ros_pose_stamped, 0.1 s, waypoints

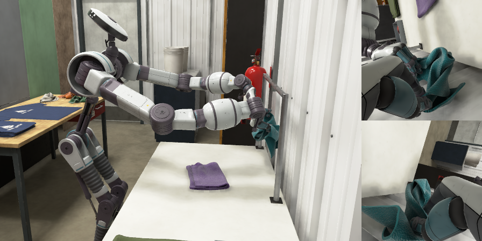R 1004 -94 1012, 78 41 -47, -55 80 -23, 0, tips 37 57 150, 23 76 156, 6 61 151. L 1004 64 1064, 85 -17 -49, 30 93 20, 0, tips 32 -58 152, 30 -74 158, 7 -53 149. Base. Camera 756 -1805 1502, -13 96 -26, 99 14 0
right_pose: {position: {x: 1.0041, y: -0.0935, z: 1.0123}, orientation: {x: -0.312, y: 0.799, z: 0.056, w: 0.511}}
right_gripper: {position: 0.0000}
right_thumb: {thumb_x: 0.0372, thumb_y: 0.0573, thumb_z: 0.1496}
right_index: {index_x: 0.0234, index_y: 0.0763, index_z: 0.1558}
right_middle: {middle_x: 0.0061, middle_y: 0.0605, middle_z: 0.1508}
left_pose: {position: {x: 1.0041, y: 0.0637, z: 1.0643}, orientation: {x: 0.185, y: 0.844, z: 0.009, w: 0.503}}
left_gripper: {position: 0.0000}
left_thumb: {thumb_x: 0.0324, thumb_y: -0.0578, thumb_z: 0.1522}
left_index: {index_x: 0.0297, index_y: -0.0742, index_z: 0.1577}
left_middle: {middle_x: 0.0067, middle_y: -0.0525, middle_z: 0.1491}
base: {forward: 0.0000, left: 0.0000, turn_left: 0.000}

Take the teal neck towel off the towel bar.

right_pose: {position: {x: 1.0042, y: -0.0934, z: 1.0110}, orientation: {x: -0.312, y: 0.799, z: 0.056, w: 0.511}}
right_thumb: {thumb_x: 0.0222, thumb_y: 0.0433, thumb_z: 0.1516}
right_index: {index_x: 0.0284, index_y: 0.0744, index_z: 0.1538}
right_middle: {middle_x: 0.0061, middle_y: 0.0745, middle_z: 0.1528}
left_pose: {position: {x: 1.0040, y: 0.0637, z: 1.0631}, orientation: {x: 0.187, y: 0.843, z: 0.009, w: 0.504}}
left_thumb: {thumb_x: 0.0256, thumb_y: -0.0859, thumb_z: 0.1366}
left_index: {index_x: 0.0280, index_y: -0.0388, index_z: 0.1435}
left_middle: {middle_x: 0.0065, middle_y: -0.0524, middle_z: 0.1485}
